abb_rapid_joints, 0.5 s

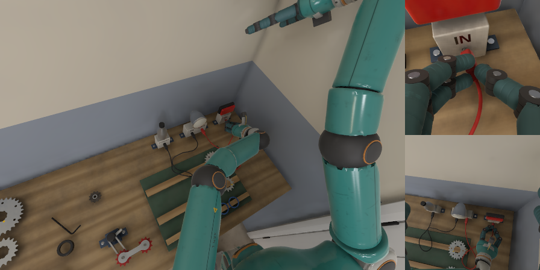R joints 162 13 93 41 -73 -103 59, 644 -156 529, 60 29 -74, 36 -93 -8, 126, tips 0 -75 146, 12 74 147, -12 74 147. L joints 127 2 -100 53 -122 64 -3, 650 -200 43, 76 -3 -65, -10 -99 -8, 0, tips 0 11 146, 12 -6 146, -12 -6 146. Torso joints 381. Camera 258 215 771, 43 -31 -85, -35 -92 16
T_ROB_R: MoveAbsJ [161.9,13.1,92.7,41.2,-73.4,-102.5,58.5], vmax, fine, tool0;
T_ROB_R: g_MoveTo 126.1;
T_ROB_R: Set_thumb [0.0,-74.9,145.6];
T_ROB_R: Set_index [11.5,73.6,146.7];
T_ROB_R: Set_middle [-11.5,73.6,146.7];
T_ROB_L: MoveAbsJ [127.0,2.1,-100.0,53.4,-122.2,64.3,-2.8], vmax, fine, tool0;
T_ROB_L: g_MoveTo 0.0;
T_ROB_L: Set_thumb [0.0,10.6,145.8];
T_ROB_L: Set_index [11.5,-5.7,146.0];
T_ROB_L: Set_middle [-11.5,-6.4,146.0];
Set_torso [380.7];

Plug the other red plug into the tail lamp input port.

T_ROB_L: MoveAbsJ [125.7,1.0,-100.1,47.6,-121.9,62.0,-6.3], vmax, fine, tool0;
T_ROB_L: Set_thumb [0.0,0.1,141.9];
T_ROB_L: Set_index [11.5,0.2,143.8];
T_ROB_L: Set_middle [-11.5,0.7,143.9];
